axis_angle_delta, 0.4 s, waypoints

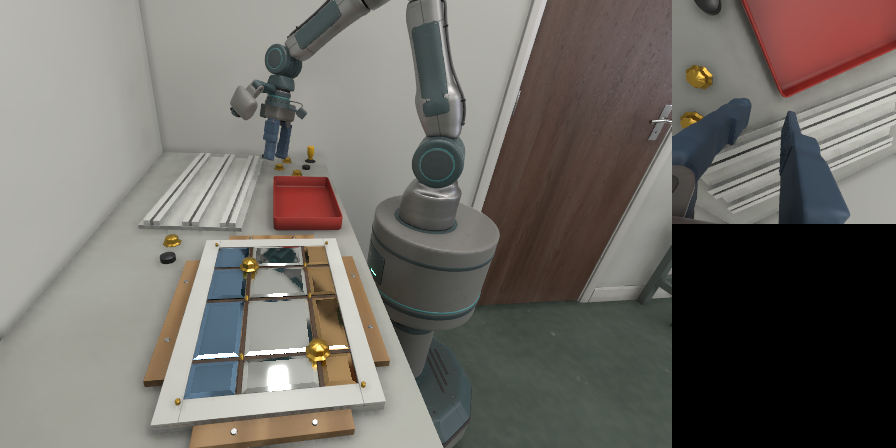R 458 -167 90, 14 19 -97, 59 77 24, 42. Base. Camera 440 808 405, -17 -86 -48, -99 15 8

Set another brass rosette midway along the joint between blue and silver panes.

position: -1.0 -12.4 -3.7; rotation: -0.06 0.01 1.00 6.2
base: 0.0 0.0 0.0
